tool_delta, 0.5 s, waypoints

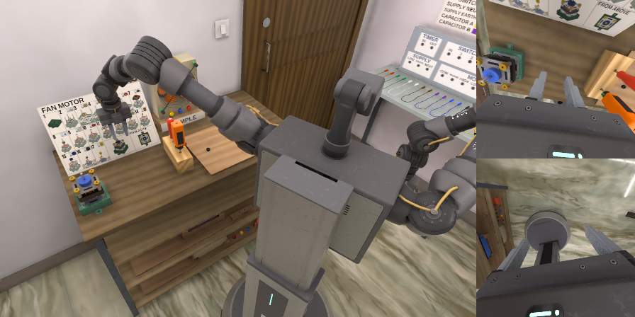R 580 848 727, 0 100 0, 81 0 -58, 110. L -442 733 930, -1 100 0, 83 1 56, 36. Base. Camera 1762, 2 67 74, 100 -2 0

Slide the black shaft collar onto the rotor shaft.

R500500500 L561686513499500500500 B500500500
